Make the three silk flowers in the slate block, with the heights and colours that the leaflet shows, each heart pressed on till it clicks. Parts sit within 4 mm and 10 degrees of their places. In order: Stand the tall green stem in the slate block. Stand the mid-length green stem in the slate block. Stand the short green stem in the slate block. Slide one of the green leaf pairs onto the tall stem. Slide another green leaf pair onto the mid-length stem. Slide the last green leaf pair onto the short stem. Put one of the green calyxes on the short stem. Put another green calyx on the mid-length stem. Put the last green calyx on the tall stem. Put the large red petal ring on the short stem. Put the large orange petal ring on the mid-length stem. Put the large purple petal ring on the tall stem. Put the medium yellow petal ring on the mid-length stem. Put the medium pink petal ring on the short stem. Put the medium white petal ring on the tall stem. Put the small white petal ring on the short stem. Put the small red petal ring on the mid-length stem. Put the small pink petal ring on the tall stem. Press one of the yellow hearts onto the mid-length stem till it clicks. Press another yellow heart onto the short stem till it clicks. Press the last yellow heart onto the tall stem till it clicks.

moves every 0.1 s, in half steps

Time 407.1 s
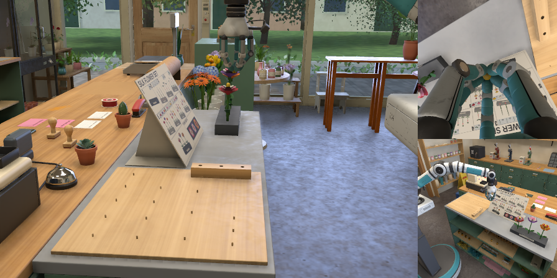C516 R520547607500600500400500490009t500487646i512496646m507510646r493510646l488496646e578469525

hold
R501496496
R499496494
hold
R503498497
Ri482507488m491486490
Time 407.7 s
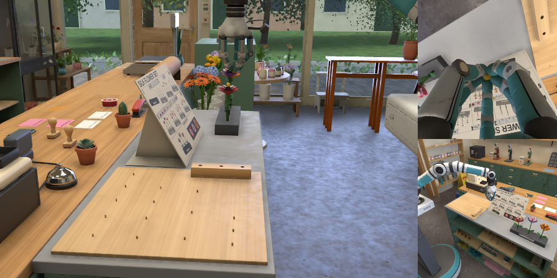C516 R520546607500600500400500490009t500487646i512496646m507510646r493510646l488496646e578469524

hold
B500496500
B499490501
B499482502
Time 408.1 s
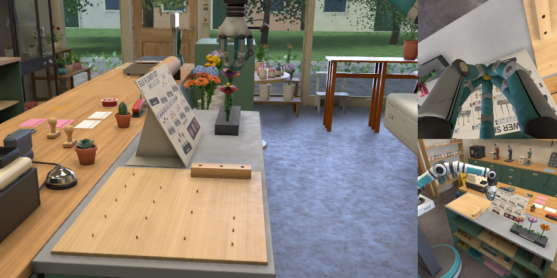C516 R520546609500600500400500490009t500487646i512496646m507510646r493510646l488496646e578469526

B499475503
B498468504
B497462504
B497456504
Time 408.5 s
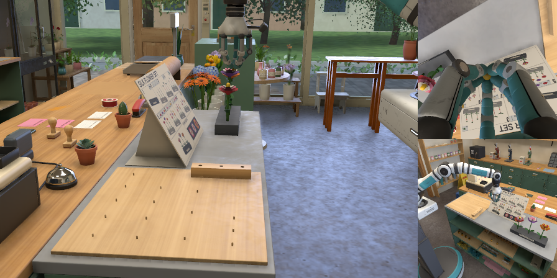C516 R520546623500600500401500489009t500487646i512496646m507510646r493510646l488496646e579469539

B497451505
B497446506
B497443507
B497440507
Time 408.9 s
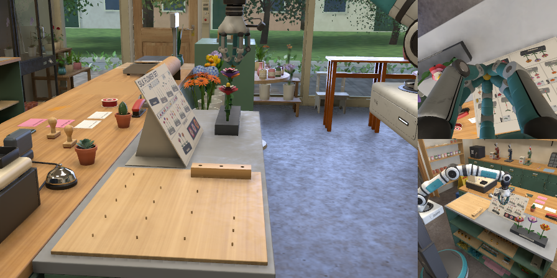C516 R521546644500600500401500487009t500487646i512496646m507510646r493510646l488496646e581469560

B497438507
B496437507
B496437507
B496438506
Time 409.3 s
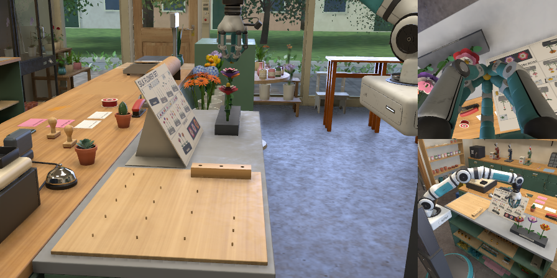C516 R521546669500600500401500485009t500487646i512496646m507510646r493510646l488496646e582469586

B497439506
B497441507
B497445506
B497449505
